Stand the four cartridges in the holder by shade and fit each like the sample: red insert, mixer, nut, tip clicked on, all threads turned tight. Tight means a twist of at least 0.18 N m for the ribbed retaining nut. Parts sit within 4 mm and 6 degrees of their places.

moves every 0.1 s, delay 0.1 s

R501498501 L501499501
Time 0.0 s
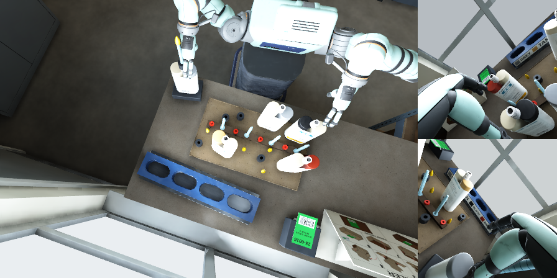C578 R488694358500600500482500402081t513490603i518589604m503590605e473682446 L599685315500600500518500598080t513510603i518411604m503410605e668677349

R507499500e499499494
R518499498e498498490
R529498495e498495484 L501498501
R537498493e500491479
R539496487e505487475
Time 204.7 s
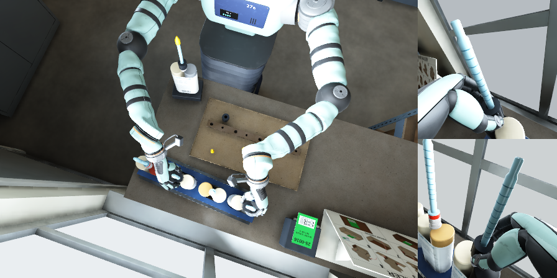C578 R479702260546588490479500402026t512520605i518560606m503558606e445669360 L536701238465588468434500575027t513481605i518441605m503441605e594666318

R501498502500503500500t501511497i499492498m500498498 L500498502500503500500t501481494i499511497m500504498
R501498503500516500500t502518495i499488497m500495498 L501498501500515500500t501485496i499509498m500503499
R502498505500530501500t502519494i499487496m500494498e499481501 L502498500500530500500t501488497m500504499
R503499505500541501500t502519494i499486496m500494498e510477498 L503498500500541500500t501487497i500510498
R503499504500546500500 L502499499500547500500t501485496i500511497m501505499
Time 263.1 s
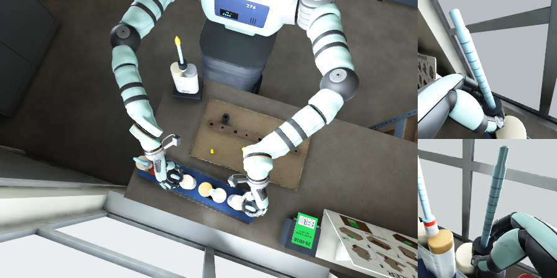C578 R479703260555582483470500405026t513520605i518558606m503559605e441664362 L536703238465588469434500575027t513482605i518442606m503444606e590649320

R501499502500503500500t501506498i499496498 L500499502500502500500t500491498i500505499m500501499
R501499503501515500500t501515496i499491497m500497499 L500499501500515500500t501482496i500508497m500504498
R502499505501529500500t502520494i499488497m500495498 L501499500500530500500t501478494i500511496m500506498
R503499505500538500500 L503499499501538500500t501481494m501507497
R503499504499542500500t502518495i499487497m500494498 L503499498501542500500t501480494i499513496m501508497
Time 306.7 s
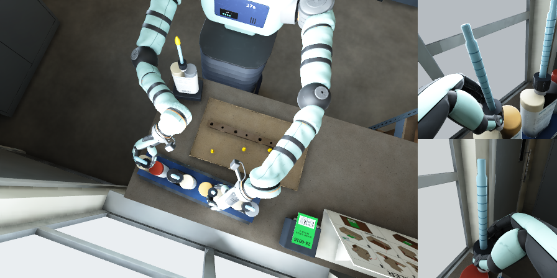C578 R452700272492571430401499511025t513520604i518556605m503558605e448693363 L508700248456586526551499586024t513480604i517443605m504443605e581667318

Rt499500500i499500500m499500500 Lt500501500i500499500m500499500
Rt499499500i500501500m499501500e504503499 Lm500499500
R501499502500499500500t500498500i500501500m500502500 L501498502500499500500t500501500i500498500m500498500
R500500501502489500500t500498500i500502500m500502500e493507506 L501498502500490499500t500502500i500498500m500498500
R498499501505474500500t500496500i500503500m500503500e477507514 L501498503500477499500t500503500i500496500m500496500
R497498501507461501500t500497500m500503500 L501499506499466499500t500504500i500496500m500495500
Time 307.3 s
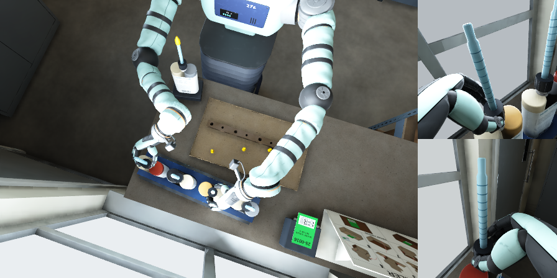C578 R452701272496572431400499504030t512518604i518560606m503561605e447696364 L508700248455586524545499589029t513483605i517440605m504441606e583666318

R496498500507454502500i500501499 L500500507499460499500t500503500
R495499500507451503500 L499499507500457499500t500501500
R496499499507449504500i500501500 L498499505500455499500t500499500
R497498498506449505500 L499499502500455499500e455484508
R498497497504450506500i500501500m501500500 L499499502500455498500
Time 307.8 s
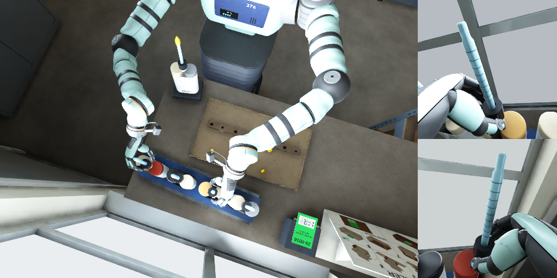C578 R452702272544583465438499421036t512515604i518562605m503564605e428690374 L508701249454587484465499594037t513486605i517437605m504436606e579648321

R499498497503453506500 L499499503500458498500
R500498498502457506500 L498499503501462498500
R502498500500471504500t501500500 L499499503501474499500
R503498502499488502500 L500499504500489500500
L501499504500497500500
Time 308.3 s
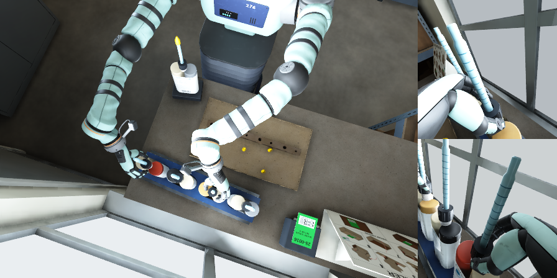C578 R451702271548588502504500400036t512515604i518563605m503564605e437680365 L508701248474588461417500556036t513485605i517437605m504436606e558652326

R502497503500500501500 L502498504
hold
hold
Le499510498
Le503518495
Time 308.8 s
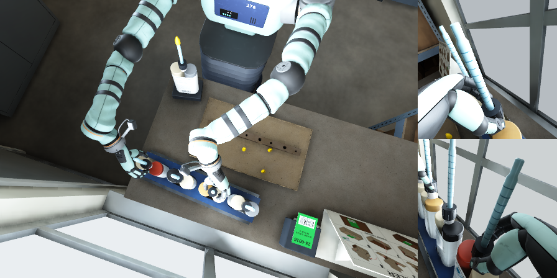C578 R451701271547588502505500400036t513515604i518563605m503564605e438680365 L508701249474588460416500554036t513485605i517437605m504436606e557652326

Le505524494
L502499501e502527495
Le501528498
Le498527499
Le496526501
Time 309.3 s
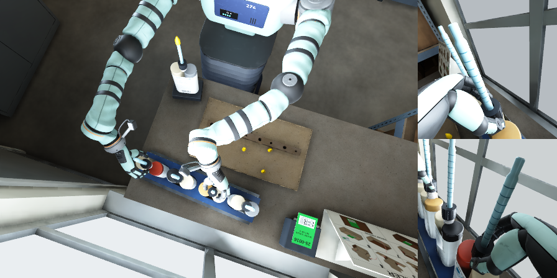C578 R452702271547588502505500400036t513515604i518563605m503564605e437680365 L508701249474588461416500555036t513485605i517436605m504436606e560663323

Le493526503
Le491524505
Le490522507
R502499502 Le488520508
Le487517509
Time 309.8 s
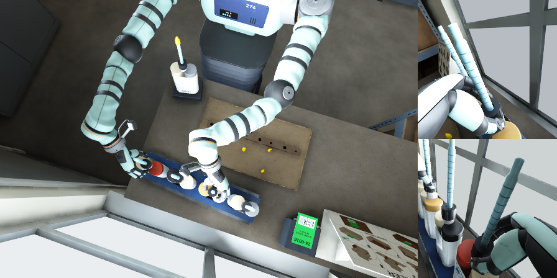C578 R451702271547588502505500400036t513515604i518563605m503564605e437680365 L508701249474588461416500555036t513485605i517436605m504436606e557679325

Le486514510
Le485512511
Le485510511
hold
L502499502e494500504
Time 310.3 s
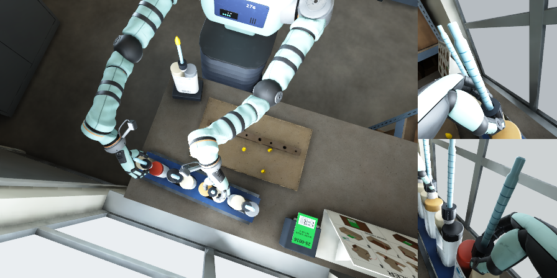C578 R452702271547588502505500400036t513515604i518563605m503564605e437680365 L507701249474588461416499555036t513485605i517437605m504436606e550685330

hold
hold
hold
Rt500503500i499498500m500497500 Lt500497500i500503500m500504500
Rt500508500i499492500m500491500 L501498501500501500500t500491500i500509500m500509500
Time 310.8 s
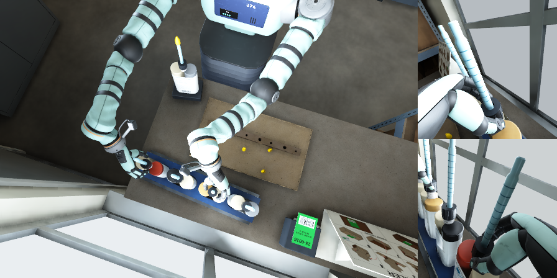C578 R452702271547588502505500400035t513515604i518563605m504563605e438680365 L508701249474588460416500554035t513485605i517437605m504437606e550686331

R501498502500501500500t500501500i500498500m500499500 Lt500497500i500502500m500501500
Rt500507499i500496499m500498499 L502498502t500492499i500505499m500502499
Rt501514497i500493498m500497498 Lt501486496i500507498m500504498
R501498502500502500500t501519495i499489497m500494498 L502498502500502500500t501481495i500511497m500506498
R501498502500515500500i499489497 L503498501500514500500
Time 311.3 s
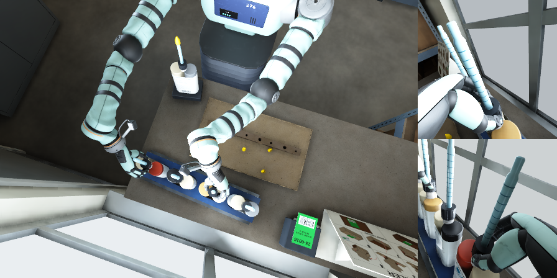C578 R451702271547588502504500400025t513521604i518558605m503559605e437680365 L507701249474588461417500556025t513479604i518442605m504441605e550686330

R502498504500529501500i499488497m500493498 L503498500500527500500t501482495i499512497m500508498
R503498505500539500500i500488497 L504498500500537500500
R503499505500545500500 L503499500500544500500
R504499504500547500500 L503499499500546501500e538507487
R504499503500548499500 L503499499500546501500
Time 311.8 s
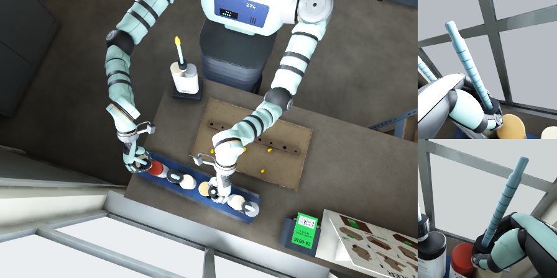C578 R452702272538589474443500418024t512522604i518558605m503559605e429685372 L507701249457589483464500593023t514479604i517443605m503442605e563696327

R503498502499549499500 L502498499500546501500
R503498502500548500500 L501498499500545501500
R503498502500544500500 L501498499500542500500
R504498502500538500500 L501498500500536500500
R503498503501523500500 L501498502500522501500
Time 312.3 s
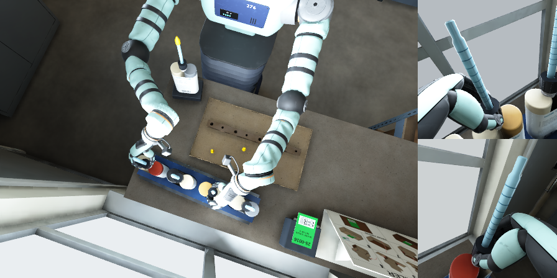C578 R452702271502588452400500496024t512521604i518557605m503559605e447683360 L507702249460589523549500587023t514479605i517444605m503442605e571684321

R502498503501508500500 L501498503
Rt503517495
R501498503 Lt498487496i500507498m501504499
hold
hold
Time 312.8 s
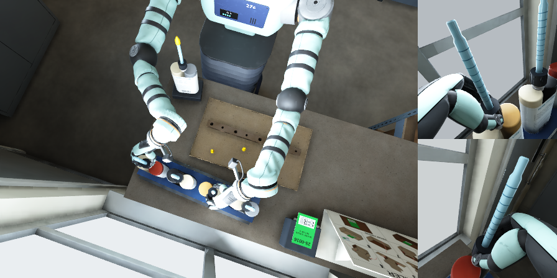C578 R452702272499588453400500503024t512522604i518557605m503559605e450683359 L507702249461588525554500584024t514480604i517443605m504442605e570682321

L502498504
R500497502
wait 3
Rt502509498i499495499m500497499 Lt499493498i500504499m500502499
Rt500501500i500499500m500499500 Lt501500500i500501500m500501500
Rt500499500i500501500m500501500 Lt500501500i500499500m500499500
R501497503500498500500t500499500i500501500m500502500 L502498503500498500500t500501500i500498500m500498500
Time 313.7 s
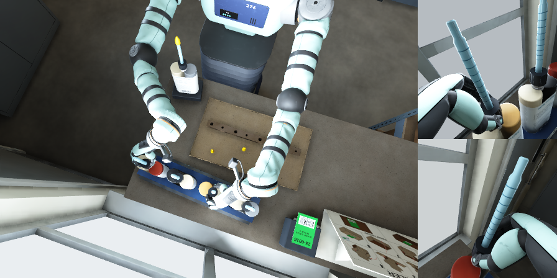C578 R452702272499588453400500503025t512521604i518558605m503559605e450683359 L508702249461588525554500584025t514480604i517443605m504441605e570682321

R500498503500486500500t500498500i500502500m500502500 L502498503500486500500t499502500i500498500m500497500
R498499502500472500500t500498500i500502500m500503500 L502498504500472500500t500503500i500498500m500497500
R498498502500462500500t500497500i500502500 L502498505500463500500t500503500i500497500m500497500
R497498502500457500500m500501500 L501499506500458500500
R497499501500455499500 L500499505500455500500
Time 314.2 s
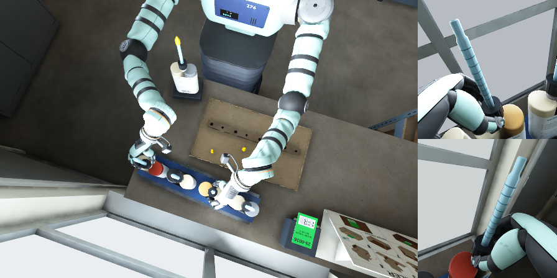C578 R452702272515589456405500467032t512518604i518562605m503563605e438685365 L508701249455589510520500598033t513483604i518438605m504437605e574693323

R497499499500454499500 L500498504500454500500
R498498498499454499500 L500499504500455500500
R498498498499455499500 L500499505500455500500t499501500
R499497498499458499500t500499500 L500499505500458500500
R500497498499464499500t501499500i500501500 L499499505500464499500
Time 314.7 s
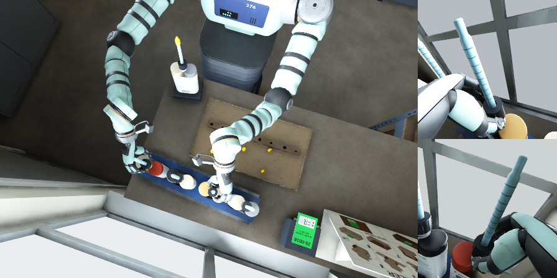C578 R451702272545589487470501405034t512516604i518562605m503563605e431684370 L509701250464588469434499575035t513485604i518437605m504436605e557693329

R502498500499479500500m500501500 L500499504500479499500
L501499503500493499500
R502497502500499501500
Li500499500
hold
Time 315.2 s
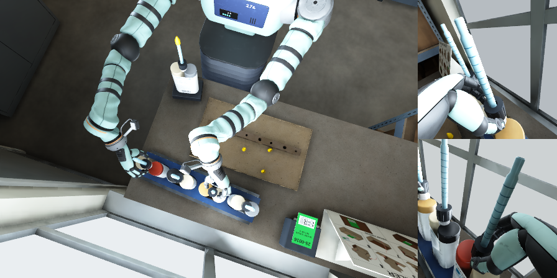C578 R451702271547588498496500400035t513516604i518563605m503564605e434682367 L508701250475588460416500555036t513485604i518437605m504436605e551689330

hold
hold
R502499501 L501499501
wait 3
Rt500505500i500495500m501495500 Lt500494500i500506500m500506500
Rt500510500i500489500m501489500 Lt500489500i500511500m500511500
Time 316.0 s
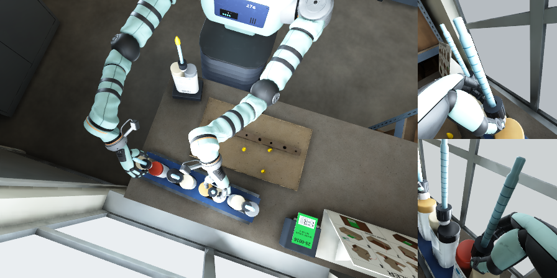C578 R451702271547588498496500400035t513516604i518563605m503564605e435682367 L508702250475588461417500555036t513485604i518436605m504436605e550688330

Rt500504500i499497500m500499500 Lt500495500i500503500m500501500
Rt501510498i499495498m500499499 Lt501491498i500506498m500501499
Rt502517495i499491497m500497498 Lt501484495i500510497m500502498
R501498502500503500500t501515496 L502499501500503500500t501483495i500511497m500504498
R501498502500515500500t501512497i500491498m500495499 L503498500500514500500t501482495i499514497m500506499
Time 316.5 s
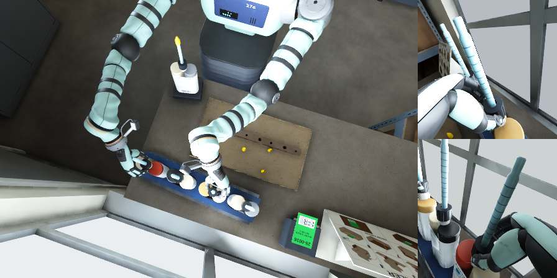C578 R451702271547588498496500400025t513521604i518558605m503559605e435682367 L508702250475588461417500555024t513479604i518441605m504442605e550688331

R502498503500527500500 L504498499500527500500i499514496m500505499
R503499505500537500500 L505498499500538501500t502483495e540520488
R503499505500543500500t501514497i499490498 L505499498500544501500e544513487
R504499504500545500500t501516495i499489497m500495498 L505499497500546500500e539504488
R504498503499545500500t502517495i499488497m500494499 L504498497500546500500
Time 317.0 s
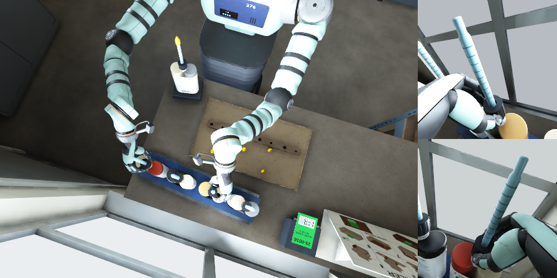C578 R451702272539589475445500416024t513522604i518558605m503559605e428684372 L509702250458588480456500590023t513478604i518441605m503443605e566697326

R503499502499546500500 L503498497500546501500
R504498502500546499500m501494498 L502498496500545501500
R504498502500542500500 L501498496500542501500
R504498502500536500500 L501498498500536501500
R503498503501522500500 L501498501500521501500
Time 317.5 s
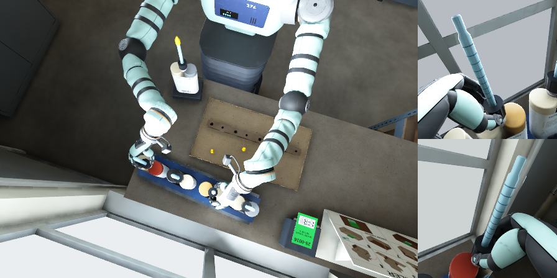C578 R452702272504588452400500491024t512522604i518558605m504559605e446683360 L509702248458589521544499590023t514479604i518441605m504444604e572684321

L501498502500507500500
L501498503
R501498503500500500500
R501498502
Rt502513497i499491498m500495499 Lt500486496i499510497m500503499
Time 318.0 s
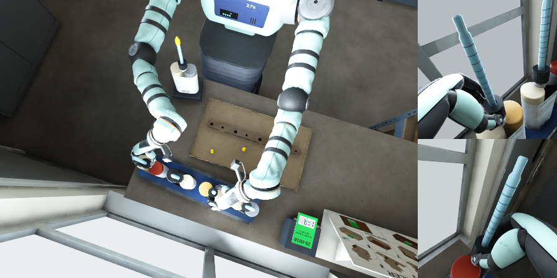C578 R452702272498588453400500504024t512522604i518558605m504559605e449682359 L509702248461588526555500584023t513479604i518441605m503444605e571681321

Rt501504499i500497499m500498499 Lt500495499i500503499m500501500
Rt500499500i500501500m500501500 Lt500501500i500499500m500499500
Rt500499500i500501500m500501500 Lt500501500i500499500m500499500
R500498502500497500500t500498500i500502500m500502500 L502498503500497500500t500502500i500499500m500498500
R499498502500486500500t500498500i500502500m500502500 L502498504500486500500t500502500i500498500m500497500
R499498502500473500500t500496500i500503500m500503500 L501498505499473500500t500504500i500496500m500496500
